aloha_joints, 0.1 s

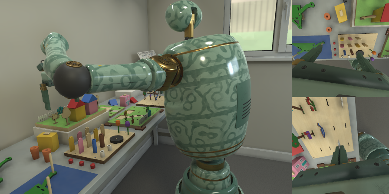R joints 109 63 -102 110 121 -100 -27, 480 -315 77, 1 0 -100, -97 -26 0, 3. L joints 131 84 -100 113 150 -135 79, 404 439 207, 0 0 -100, 0 -100 0, 110. Torso joints 243. Base. Camera -338 862 420, 61 -75 -25, -79 -62 -5
[2.285, 1.474, -1.745, 1.967, 2.616, -2.348, 1.387, 1.00, 1.901, 1.091, -1.788, 1.927, 2.112, -1.738, -0.470, 0.02, 0.243, 0.000, 0.000, 0.000]

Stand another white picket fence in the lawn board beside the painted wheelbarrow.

[2.284, 1.474, -1.745, 1.967, 2.614, -2.345, 1.384, 1.00, 1.913, 1.022, -1.806, 2.043, 2.100, -1.715, -0.299, 0.00, 0.243, 0.000, 0.000, 0.000]
